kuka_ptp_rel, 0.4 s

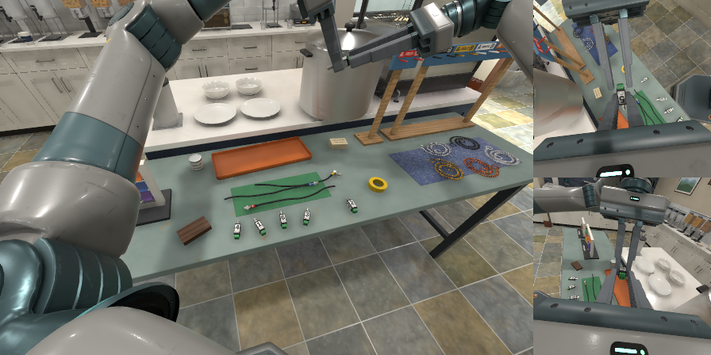R joints 94 5 -61 44 -52 82 -68, 716 142 1227, -22 87 -44, 94 31 13, 27. L joints 107 37 -74 80 104 -91 -25, 708 176 1212, 25 -38 -89, -94 -30 -13, 17. Torso joints 657. Camera 128 42 1385, 61 36 -70, 50 -87 0

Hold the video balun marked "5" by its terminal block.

R: PTP_REL {A1 -0.09, A2 0.20, A3 -0.14, A4 0.69, A5 -0.19, A6 -0.63, A7 0.63}
R: GRIP(0.0)
L: GRIP(0.0)
